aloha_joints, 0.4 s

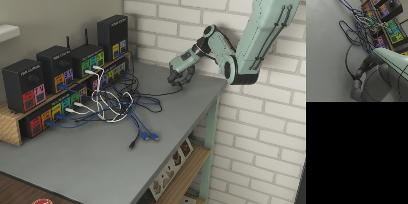R joints 56 25 74 40 -92 -106, 504 -393 20, 21 -19 -96, 67 74 0, 0, tips 23 43 129, 25 69 130, 8 54 76, -13 52 68. Torso joints 693. Base. Camera -47 1004 707, 39 -80 -46, -90 -45 2
[0.975, 0.429, 1.286, 0.693, -1.599, -1.842, 0.00, 0.023, 0.043, 0.129, 0.025, 0.069, 0.130, 0.008, 0.054, 0.076, -0.013, 0.052, 0.068, 0.693, 0.000, 0.000, 0.000]

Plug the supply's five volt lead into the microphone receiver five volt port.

[0.969, 0.621, 0.943, 0.679, -1.732, -2.228, 0.00, 0.023, 0.047, 0.127, 0.025, 0.066, 0.129, 0.008, 0.054, 0.077, -0.013, 0.051, 0.068, 0.693, 0.000, 0.000, 0.000]
